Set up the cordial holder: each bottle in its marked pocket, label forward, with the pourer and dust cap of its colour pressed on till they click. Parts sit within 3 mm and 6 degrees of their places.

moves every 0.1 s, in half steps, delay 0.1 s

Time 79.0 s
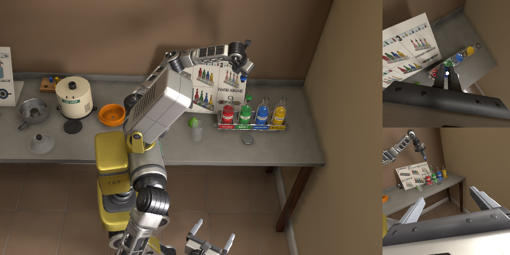C548 R547825426547516587588493453110e465860393 L586815615535587536572500431009e504799610

L594546484502540499500
L588562489502544499500
L569572494500542497500
L543564499499530498500
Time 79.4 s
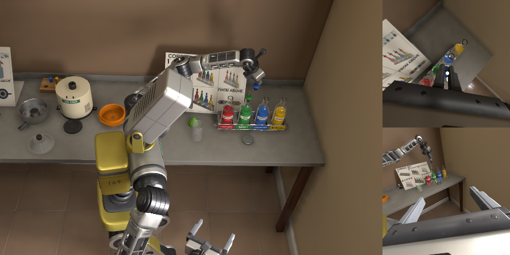C548 R547825426547516587588493453110e465860393 L603825612542587526552501414009e513802605

L522546503500518500500
L508522501
hold
L498500501
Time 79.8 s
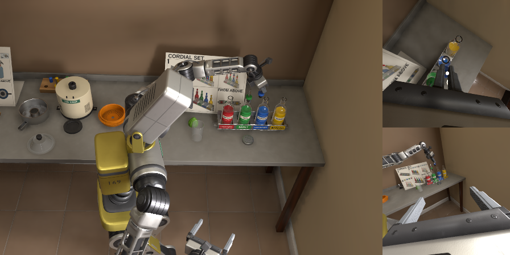C548 R547825426547516587588493453110e465860393 L610836612546587519538500407009e515807603

hold
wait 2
L500498500
L501498502
hold
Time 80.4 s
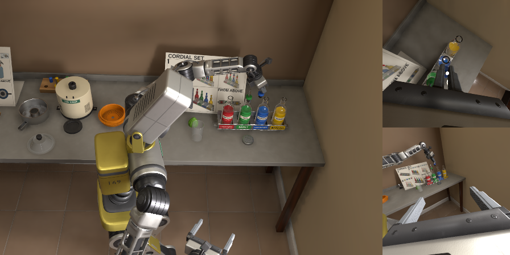C548 R547825426547516587588493453110e465860393 L609836613546587519538500407009e515807603

hold
hold
L515502506
L531504511
L541508513
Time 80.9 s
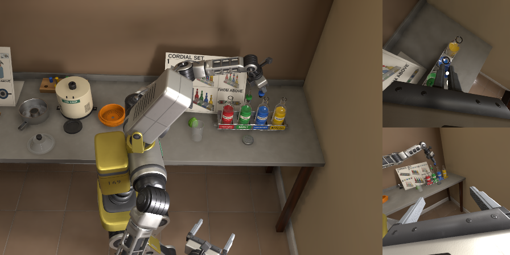C548 R547825426547516587588493453110e465860393 L610836613546587519538500407009e516806602

L540510515500500497500
L524518511
L509524505
L501528502
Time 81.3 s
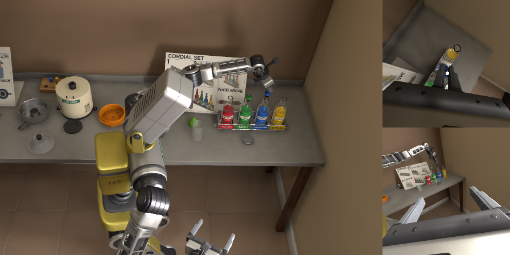C548 R547825426547516587588493453110e465860393 L618838616546587518538500407009e523805595

L500526500
L500524500
L500524500
L500524500
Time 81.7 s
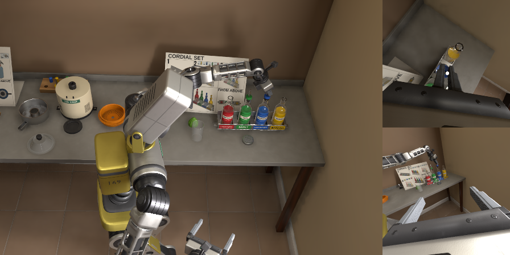C548 R547825426547516587588493453110e465860393 L619844616547587519538500407009e523808596

L500520500
hold
L500516500
hold
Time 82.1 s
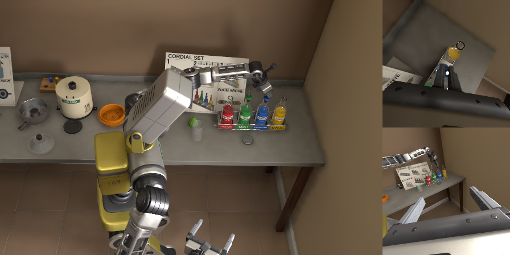C548 R547825426547516587588493453110e465860393 L618846616547586519538500407009e522809596

hold
L500510500
L500504500500500503514
L500502500500500503506
hold
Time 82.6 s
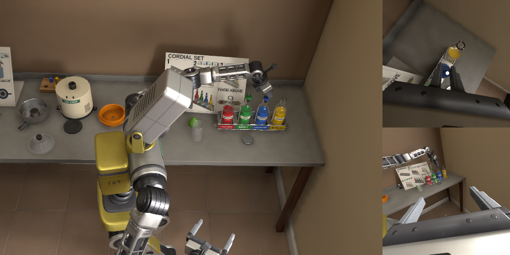C548 R547825426547516587588493453110e465860393 L618846616546587519538500407023e522809596

hold
L500498500500500500511
hold
hold
